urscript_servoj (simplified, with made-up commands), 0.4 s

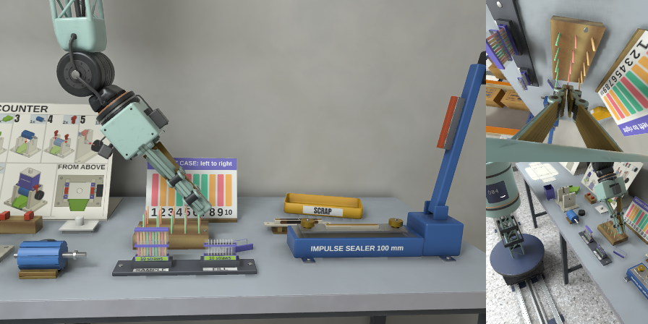R joints -48 57 117 54 -36 -8, 692 489 82, 64 -1 -77, 1 100 0, 3. Torso joints 259. Camera 698 -339 332, 10 98 -19, 100 -9 3
servoj([-0.8323, 0.9921, 2.0427, 0.9505, -0.6254, -0.1320])
rq_move(251)
set_torso([0.259])

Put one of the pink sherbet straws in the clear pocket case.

servoj([-0.8328, 0.9826, 2.0465, 0.9582, -0.6231, -0.1393])
rq_move(249)
